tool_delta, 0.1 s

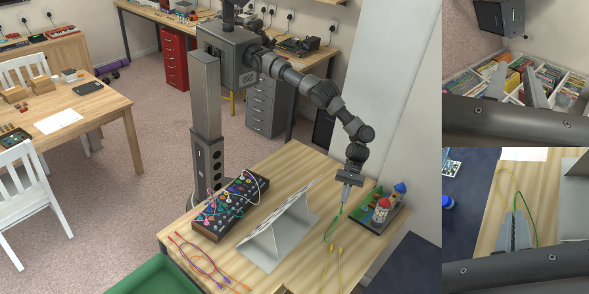R 489 1053 972, -32 70 -64, -90 0 44, 2. L 375 959 2310, 65 64 40, 62 -76 21, 25. Base. Camera 2115, -1 62 79, 100 2 0

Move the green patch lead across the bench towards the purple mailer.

R496502484499494496498 L500500500 B500500500
